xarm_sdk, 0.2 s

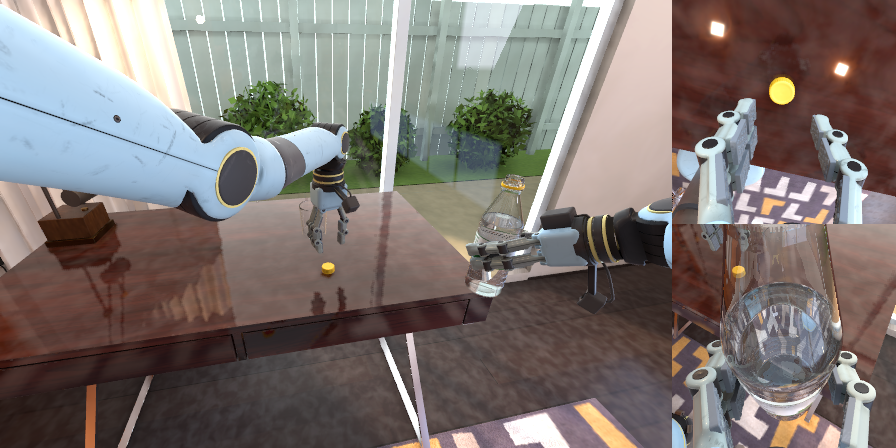R 655 78 154, 20 84 -50, 97 -23 1, 60. L 616 385 80, -1 0 -100, 87 -50 0, 48. Head 34 28. Camera 149 51 436, 73 49 -47, 56 -83 0
right.set_servo_cartesian([655.3, 78.4, 153.9, 179.3, -59.8, 77.3])
right.set_gripper_position(490)
left.set_servo_cartesian([616.4, 385.4, 80.0, -179.8, 0.4, 59.9])
left.set_gripper_position(390)
head.move(34.0, 28.1)

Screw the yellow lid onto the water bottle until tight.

right.set_servo_cartesian([655.3, 77.4, 134.2, 179.1, -59.8, 77.5])
right.set_gripper_position(447)
left.set_servo_cartesian([616.1, 385.4, 59.3, -179.9, 0.3, 59.9])
head.move(34.1, 28.1)
